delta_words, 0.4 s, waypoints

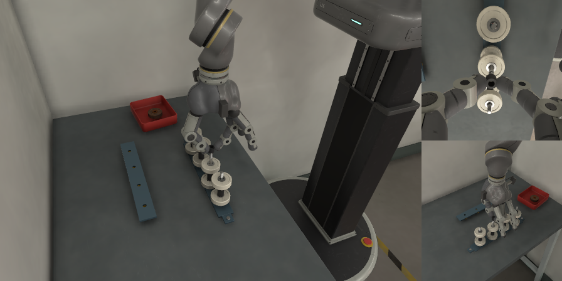R 14 490 583, 0 100 0, 94 0 35, 11, tips 0 -19 175, 30 94 176, 0 15 177, -30 94 176. Base. Camera 629, 2 63 77, 100 -2 0

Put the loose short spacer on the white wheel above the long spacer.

R down 7 away 1 close 11t500507498i500501500m500488495r500500500 B500500500
